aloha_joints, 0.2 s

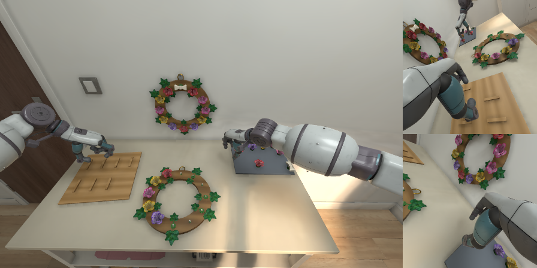R joints 87 48 -80 98 50 -42 31, 799 -144 87, 12 6 -99, 86 49 13, 32, tips 21 22 153, 21 94 155, 9 54 92. L joints 68 65 -45 87 104 -72 -60, 694 439 143, 0 0 -100, -35 94 0, 31, tips 24 -23 135, 24 -93 136, 8 -55 93. Torso joints 491. Base. Head 0 38. Camera 195 0 669, 79 0 -62, 0 -100 0
[1.180, 1.127, -0.791, 1.511, 1.810, -1.257, -1.040, 0.26, 0.024, -0.023, 0.135, 0.024, -0.093, 0.136, 0.008, -0.055, 0.093, 1.511, 0.833, -1.405, 1.704, 0.881, -0.741, 0.539, 0.26, 0.021, 0.022, 0.153, 0.021, 0.094, 0.155, 0.009, 0.054, 0.092, 0.491, 0.000, 0.000, 0.000, 0.000, 0.665]

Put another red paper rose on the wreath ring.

[1.180, 1.127, -0.791, 1.511, 1.810, -1.258, -1.040, 0.26, 0.024, -0.023, 0.135, 0.024, -0.093, 0.136, 0.008, -0.055, 0.093, 1.558, 0.831, -1.432, 1.534, 1.171, -0.634, 0.200, 0.27, 0.021, 0.022, 0.153, 0.021, 0.094, 0.155, 0.009, 0.054, 0.092, 0.491, 0.000, 0.000, 0.000, 0.000, 0.665]
